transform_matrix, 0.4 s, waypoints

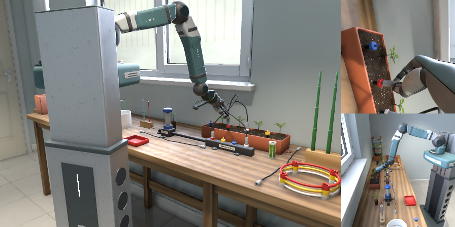R 547 -375 131, 6 -58 -81, 100 -2 9, 0, tips 15 38 123, 16 56 125, 7 44 67. Base. Camera -791 -603 459, 90 37 -22, 37 -93 -2
matrix: 0.066 0.996 0.063 0.547 0.811 -0.017 -0.585 -0.375 -0.581 0.089 -0.809 0.131; gripper: 0.000; thumb: 0.015 0.038 0.123; index: 0.016 0.056 0.125; middle: 0.007 0.044 0.067
base: 0.000 0.000 0.000

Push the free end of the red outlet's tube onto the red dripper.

matrix: 0.063 0.996 0.058 0.544 0.809 -0.017 -0.588 -0.376 -0.585 0.084 -0.807 0.117; gripper: 0.001; thumb: 0.018 0.060 0.114; index: 0.020 0.033 0.114; middle: 0.007 0.044 0.064
